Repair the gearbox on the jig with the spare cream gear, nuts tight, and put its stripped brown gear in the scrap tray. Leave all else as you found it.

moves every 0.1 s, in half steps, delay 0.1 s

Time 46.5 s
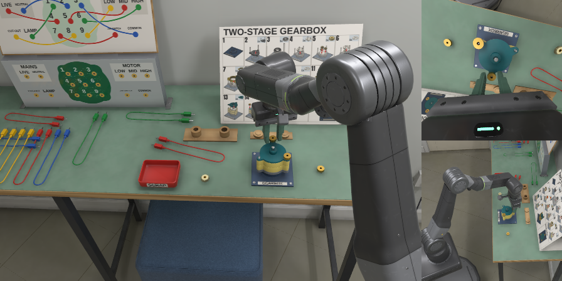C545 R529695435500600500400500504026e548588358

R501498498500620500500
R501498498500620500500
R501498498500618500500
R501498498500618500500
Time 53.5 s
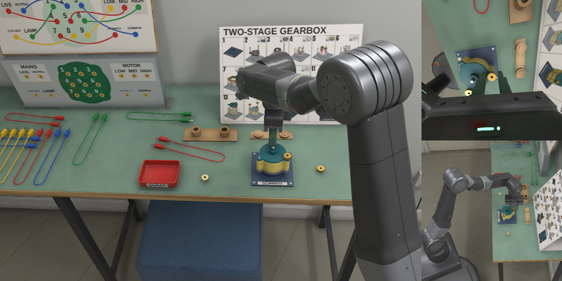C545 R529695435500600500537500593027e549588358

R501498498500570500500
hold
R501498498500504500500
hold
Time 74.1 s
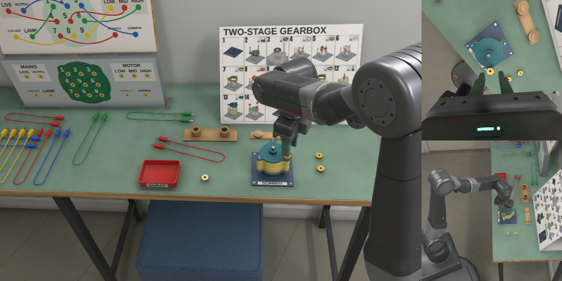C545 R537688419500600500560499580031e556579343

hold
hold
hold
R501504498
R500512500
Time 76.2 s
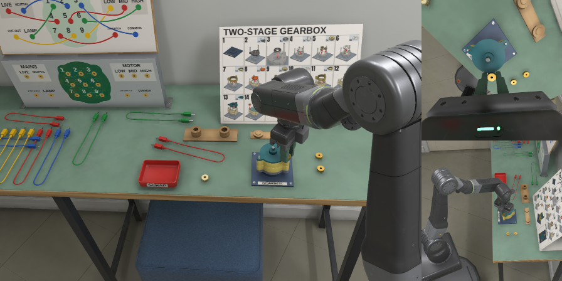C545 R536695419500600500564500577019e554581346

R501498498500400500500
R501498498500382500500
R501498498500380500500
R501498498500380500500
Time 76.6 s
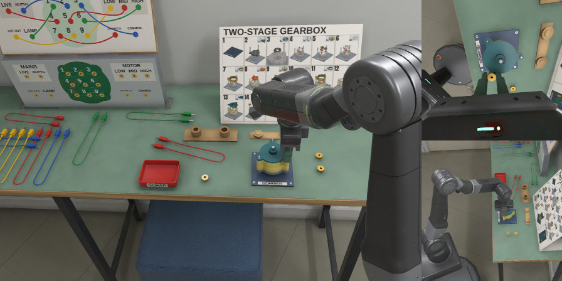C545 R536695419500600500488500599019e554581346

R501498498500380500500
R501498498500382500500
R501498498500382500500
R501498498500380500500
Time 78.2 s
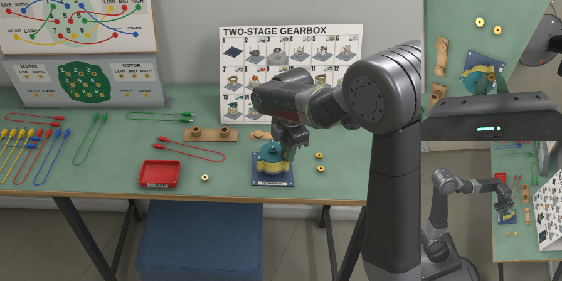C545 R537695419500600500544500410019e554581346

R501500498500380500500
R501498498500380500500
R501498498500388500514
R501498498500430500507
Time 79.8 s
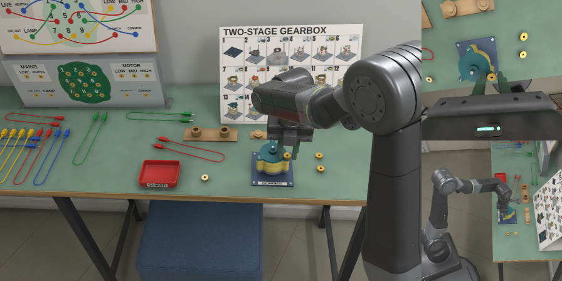C545 R537695419500600500593500463026e554581346

R501500498500618500500
R501500498500620500500
R501498498500620500500
R501498498500620500500
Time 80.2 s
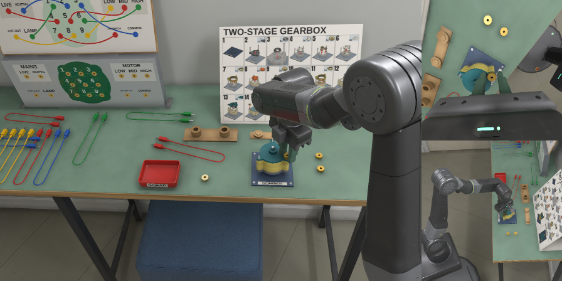C545 R537695419500600500529500404026e554581346

R501498498500618500500
R501500498500618500500
R501500498500620500500
R501498498500620500500
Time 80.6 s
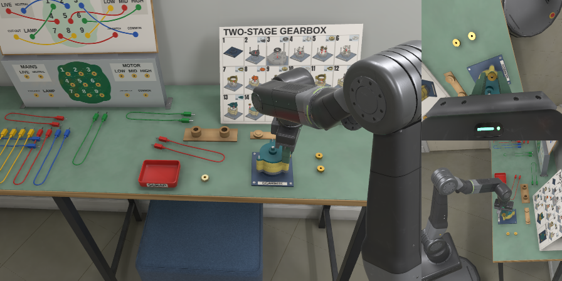C545 R537695419500600500443500418026e554581346

R501498498500618500500
R499498497500618500500
R499500497500620500500
R501500498500620500500
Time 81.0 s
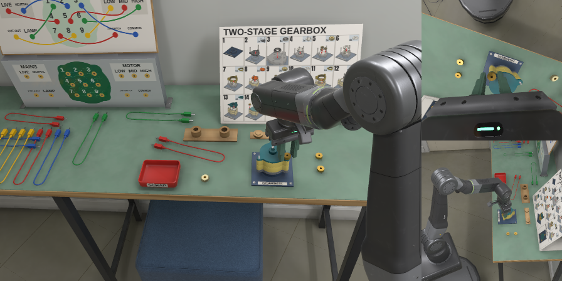C545 R536695419500600500400500493026e554581346

R503498499500620500500
R501498498500620500500
R501498498500618500500
R501498498500618500500
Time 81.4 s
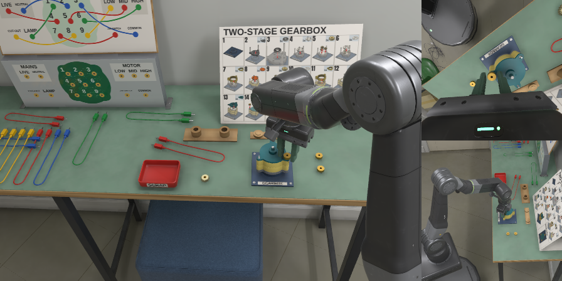C545 R536695419500600500425501566026e554581346

R501498498502620501500
R501500498502620501500
R501500498500620500500
R501500498500620500500
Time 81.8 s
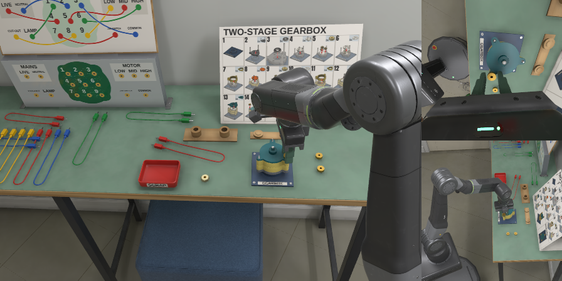C545 R537695419500600500516500599026e554581346

R501498498500610500474
R501498498500568500500
R501498498502524501500
hold
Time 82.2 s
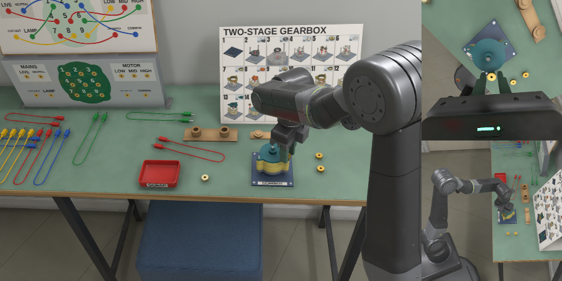C545 R537695419500600500563500577026e554581346

R501498498500500500500
hold
hold
hold
R501500498500450500500
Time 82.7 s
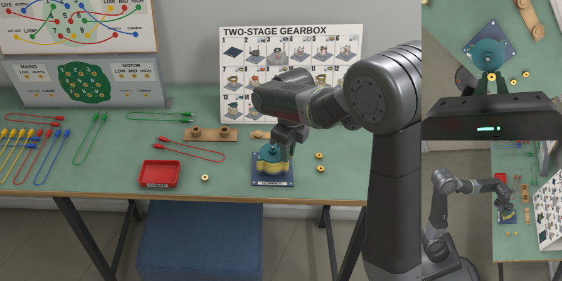C545 R537695419500600500564500577019e554581346

R501498498500400500500
R501498498500382500500
R500498500500382500500
R501498498500382500500
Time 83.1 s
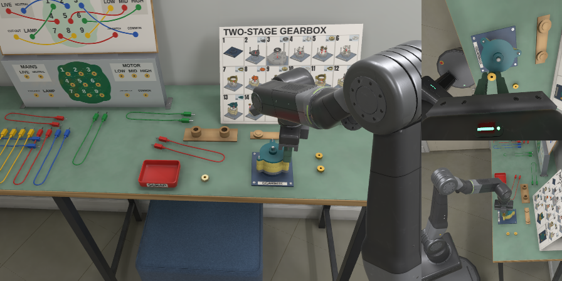C545 R537695419500600500510500600019e554581346

R499498497500380500500
R499498497500380500500
R501498498500380500500
R501498498500380500500
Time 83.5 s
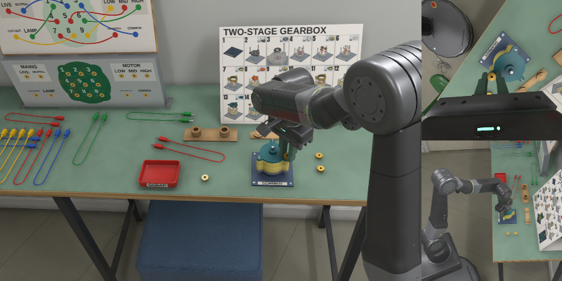C545 R537695419500600500428500570019e554581346

R501498498500382500500
R501498498500382500500
R501498498500380500500
R501498498500380500500
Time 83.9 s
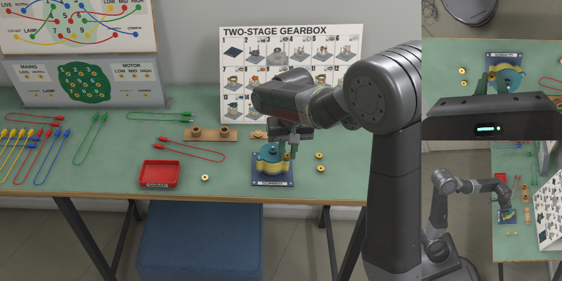C545 R536695419500600500403500477019e554581346

R501498498500380500500
R501498498500380500500
R501498498500382500500
R501498498500382500500
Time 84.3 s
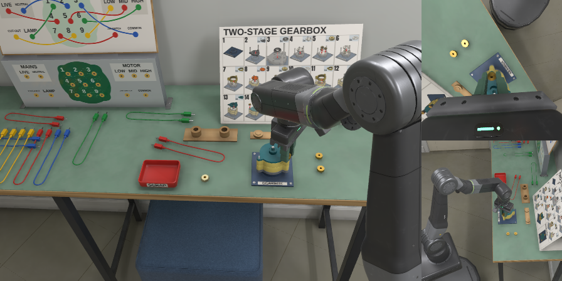C545 R537695419500600500448500414019e554581346

R501498498500380500500
R501498498500380500500
R501498498500380500500
R501498498500380500500
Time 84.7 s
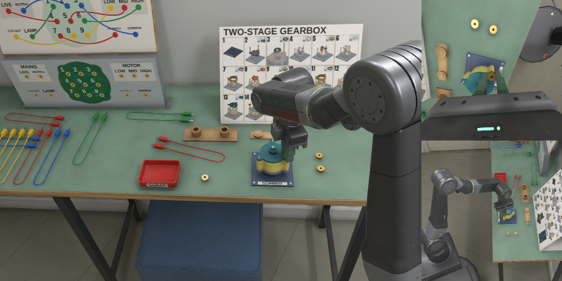C545 R537695419500600500534500406019e554581346

R501498498500382500500
R501498498500382500500
R501498498500388500514
R501498498500430500508
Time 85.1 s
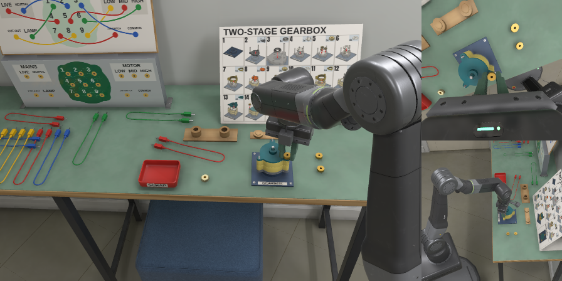C545 R537694419500600500595500468019e554581346

R501500498500476500500
hold
hold
R501498498
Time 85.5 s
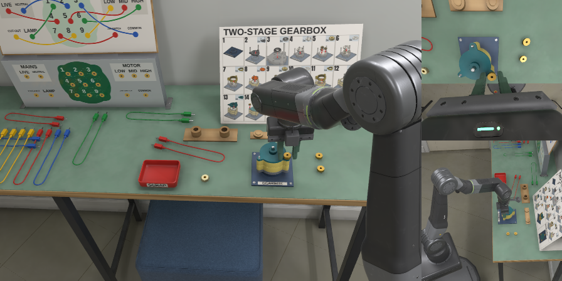C545 R537695419500600500600500499027e554581346

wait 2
R501498498500550500500
R501498498500598500500
R501500498500616500500
R501500498500620500500
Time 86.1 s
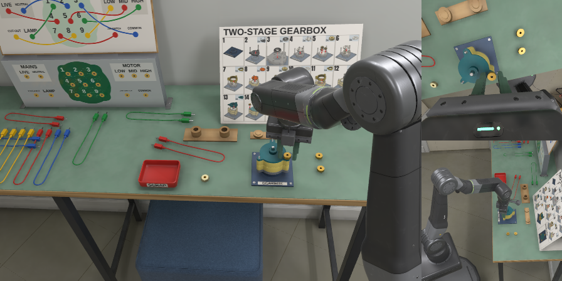C545 R537694419500600500589500454027e554581346

R501498498500620500500
R501498498500620500500
R501498498500620500500
R501500498500618500500
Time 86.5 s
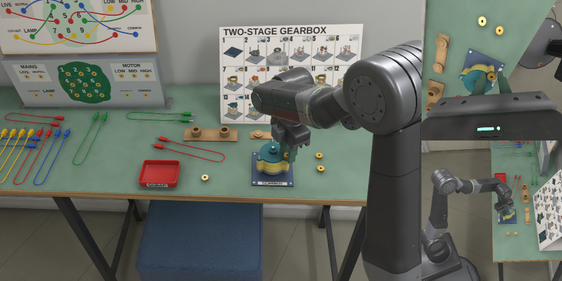C545 R537694419500600500529500404027e554581346

R501498498500618500500
R501498498500620500500
R501498498500620500500
R501500498500620500500
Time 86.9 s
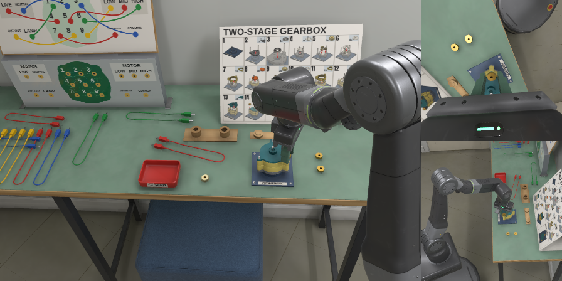C545 R537694419500600500435500424027e554581346

R501500498500618500500
R501498498500618500500
R501498498500620500500
R498498499500620500500
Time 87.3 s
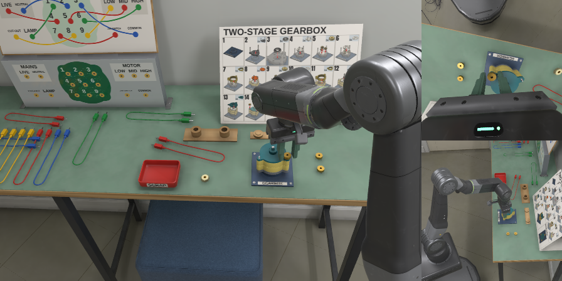C545 R537694419500600500400500493027e554581346

R498500499500620500500
R501500498500618500500
R502498496500618500500
R501498498500620500500
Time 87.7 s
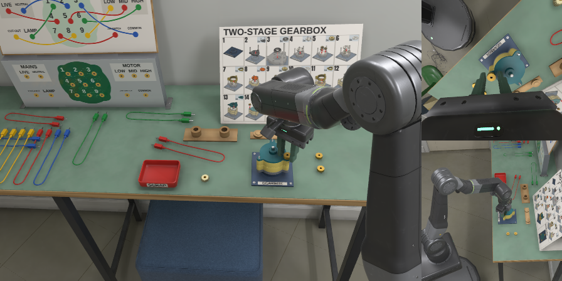C545 R536695419500600500432500573027e554581346

R501498498500620500500
R501500498500620500500
R501498498500618500500
R501498498500610500474
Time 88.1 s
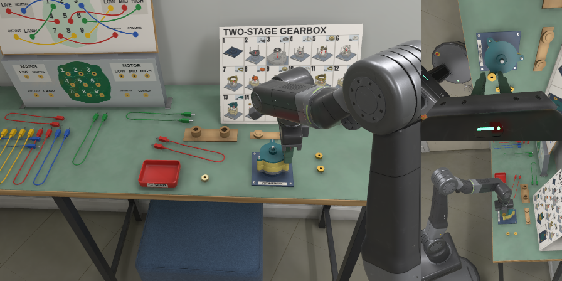C545 R536695419500600500527500596027e554581346

R501498498502570501500
hold
R501500498500504500500
hold
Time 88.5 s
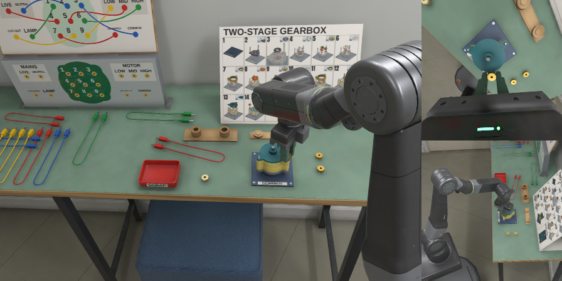C545 R536694419500600500564500577019e554581346

hold
R501500498500450500500
R501500498500400500500
R501500498500382500500
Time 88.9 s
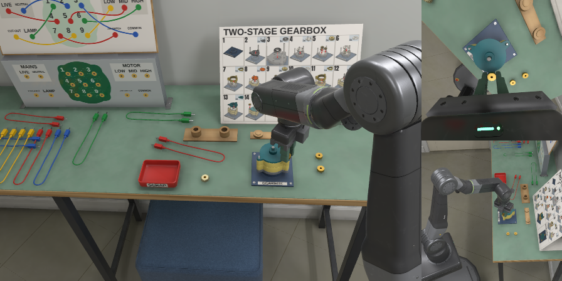C545 R536694419500600500542500591019e554581346

R501500498500380500500
R500500500500380500500
R500500500500380500500
R501500498500382500500
